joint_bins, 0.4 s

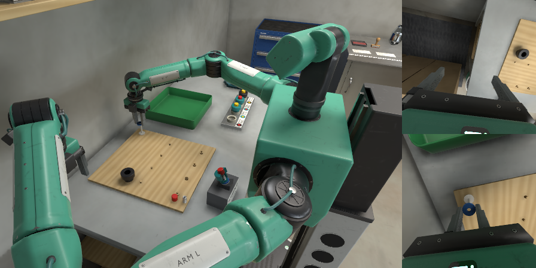R joints 94 29 -103 67 -82 82 -51, 735 -218 84, -1 -1 -100, -100 3 1, 29. L joints 104 57 -83 100 -80 106 -136, 570 340 278, 1 0 -100, 0 -100 0, 110. Torso joints 543. Camera 118 619 767, 27 -75 -60, -94 -35 2

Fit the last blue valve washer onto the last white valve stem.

128 129 128 128 128 128 127 60 128 128 128 128 128 128 128 255 128
